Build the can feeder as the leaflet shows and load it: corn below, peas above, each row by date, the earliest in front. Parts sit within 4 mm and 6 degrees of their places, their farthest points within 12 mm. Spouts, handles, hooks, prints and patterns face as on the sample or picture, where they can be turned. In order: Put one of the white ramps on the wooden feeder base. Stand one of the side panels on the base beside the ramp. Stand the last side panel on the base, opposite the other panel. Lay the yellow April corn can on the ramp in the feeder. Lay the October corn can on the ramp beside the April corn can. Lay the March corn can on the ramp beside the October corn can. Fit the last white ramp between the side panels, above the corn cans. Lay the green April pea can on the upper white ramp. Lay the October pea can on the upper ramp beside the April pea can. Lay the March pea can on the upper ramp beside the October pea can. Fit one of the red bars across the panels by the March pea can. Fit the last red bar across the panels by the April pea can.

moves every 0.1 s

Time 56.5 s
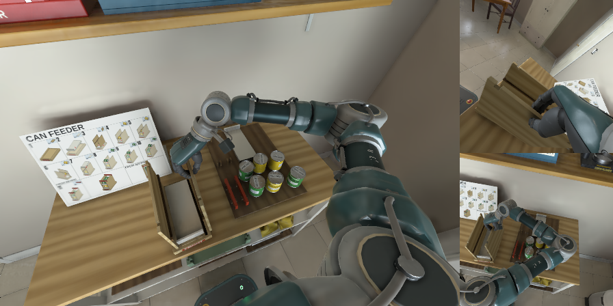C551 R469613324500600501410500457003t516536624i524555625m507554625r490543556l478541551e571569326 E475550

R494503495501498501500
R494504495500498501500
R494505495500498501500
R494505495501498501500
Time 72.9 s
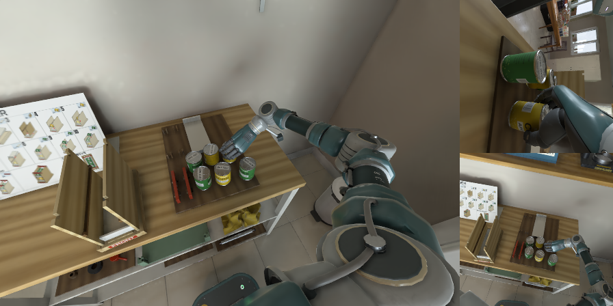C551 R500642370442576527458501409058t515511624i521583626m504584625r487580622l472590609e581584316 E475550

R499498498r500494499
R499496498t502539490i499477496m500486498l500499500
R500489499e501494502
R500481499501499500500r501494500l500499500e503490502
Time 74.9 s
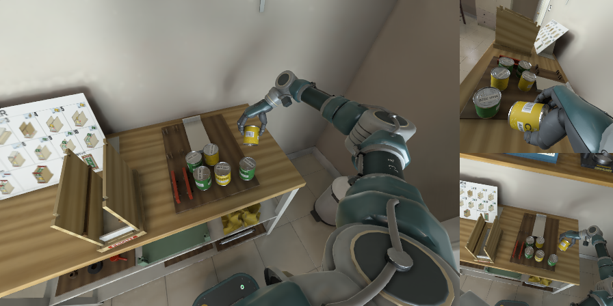C551 R521626380495597477400497506057t515511624i521583625m504583625r488579622l472583609e582570319 E475550

R521516510480530503500
R520519508481529506500
R519520506481529508500
R517521505481529510500
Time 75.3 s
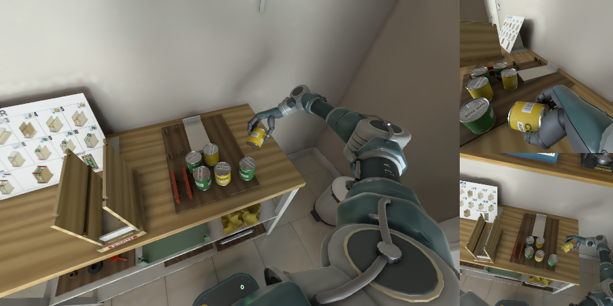C551 R529633384473585456413497549057t514511624i521583625m504583625r488579622l472583609e583575318 E475550

R515520504483527511500
R511519502486524511500
R508515500490519509500
R505509499494513506500e503515492
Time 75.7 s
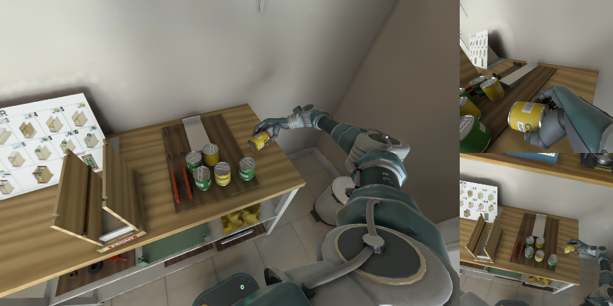C551 R533642386442567454438500578057t514511624i521583625m504583625r488580622l472583609e585582313 E475550

R502504499497507504500e499512495
Re497507499
hold
R499498498500500499500t502539490l500499500
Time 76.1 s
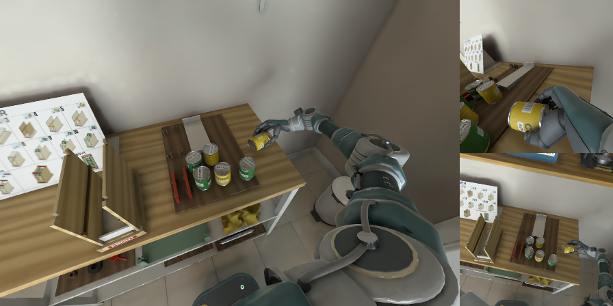C551 R533643386439565455441500581057t514511624i521583625m504583625r488580622l472583609e585584312 E475550

hold
R499498498500500500500
R499500498
R499502498
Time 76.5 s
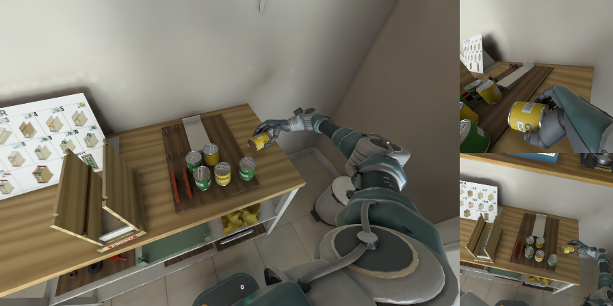C551 R533643386439565455441500581057t514511624i521583625m504583625r488580622l472582610e586584312 E475550

R499506498499500501500
R499509498e488513503
R499510498499500501500
R499509498
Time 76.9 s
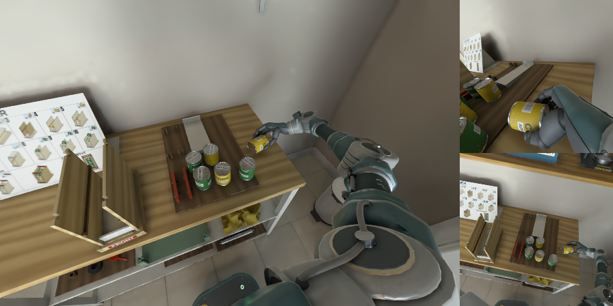C551 R533647386438564454441500581057t514511624i521583625m504583625r488580622l472582610e583588312 E475550

R500505498t503539490r500494499l500499500
R500503498
R500501498
hold
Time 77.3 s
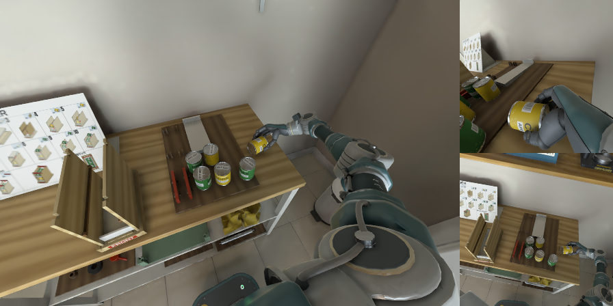C551 R533648386438563454441500581057t515511624i521583625m504583625r487579621l472581609e581589313 E475550

hold
Rt501521497i500488499m500494499r500497500
R499499498t499500500i500499500m500499500r500500501
Rt500499500i500501500m500501500r500501500l500501500
Rt500499500i500502500m500502500r500502500l500502500
Rt500499500i500502500m500503500r500503499l500503500
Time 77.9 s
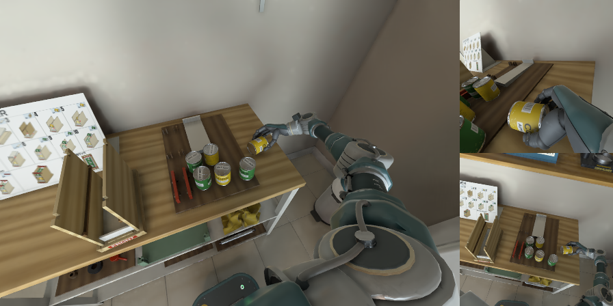C551 R533648386438563454441500581062t516508624i521585625m504584625r487580622l472582610e581589313 E475550

R499498498500501499500t500499500i500503500m500503500r500503500l500503500
R498497497502500495500t500492499i500508500m500508500r500509500l501505500
R496497496504499490500t500493500r500509500l501506499
R492496495507498482500t500496500i500503500m500503500
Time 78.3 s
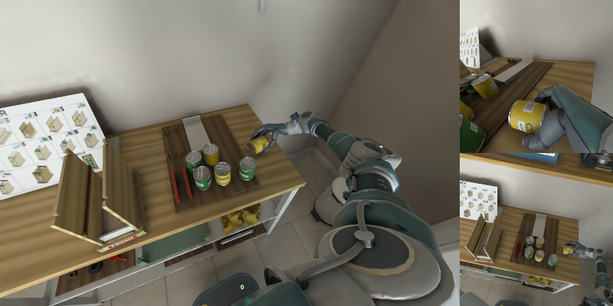C551 R533648385443569456441503581075t515502624i521592626m504592625r487589622l473588609e584587311 E475550

R489496494509498474500i500499500l500504499
R487496492511497469500t500501500
R486496492512496468500t500501500
R486496492511495469500l500501500
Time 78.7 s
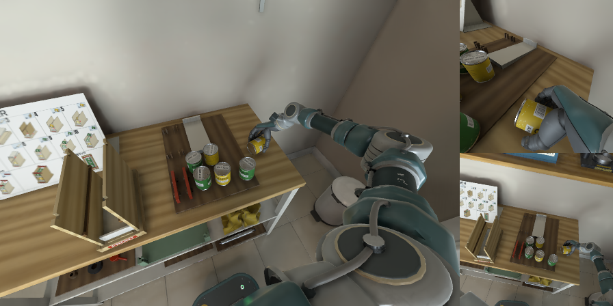C551 R529648383479592466441516579075t515502624i521591625m504592625r487591621l473592608e591576311 E475550

R487498493510495471500
R491499495509496477500
R494499497506497485500
R498499498503498493500e495497505
